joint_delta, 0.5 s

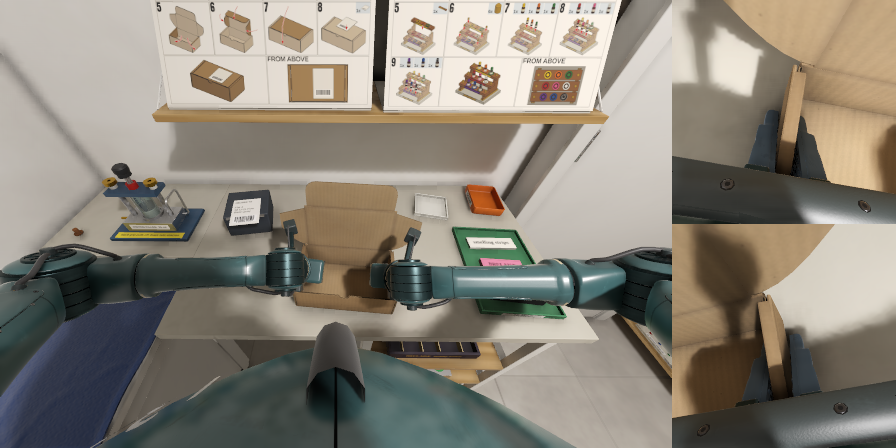R joints 60 39 -97 117 -160 81 -85, 444 -132 27, 59 -6 -80, -10 -100 1, 13. L joints 59 31 -93 110 -157 77 -99, 462 79 23, 56 -2 -82, -11 -99 -5, 13. Torso joints 455. Base. Head 0 46. Camera 108 0 545, 70 0 -72, 0 -100 0

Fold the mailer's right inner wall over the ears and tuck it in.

R488494491478487485504499 L492501492493479488505499 T499 B500500500 E500500
